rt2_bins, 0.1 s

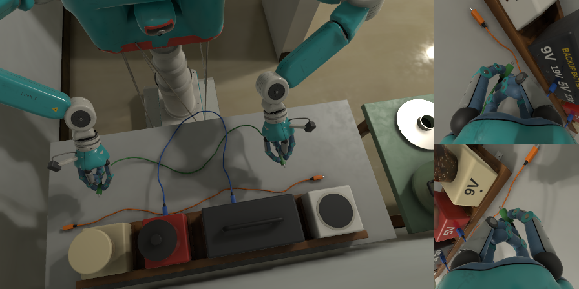R 551 -214 85, 66 -9 -74, -73 11 -67, 0, tips 0 15 98, 11 0 124, 0 -16 75, -10 0 124. L 549 301 84, 65 13 -75, 74 14 66, 0, tips 0 -15 97, 11 0 124, 0 16 75, -9 0 123. Base. Camera 744 79 840, -33 6 -94, 16 99 1

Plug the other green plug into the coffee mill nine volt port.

0 130 127 127 128 128 134 255 128 128 128 128 128 128 128 128 128 128 128 128 130 123 127 127 128 121 254 128 128 128 128 128 128 128 128 128 128 128 128 128 128 128
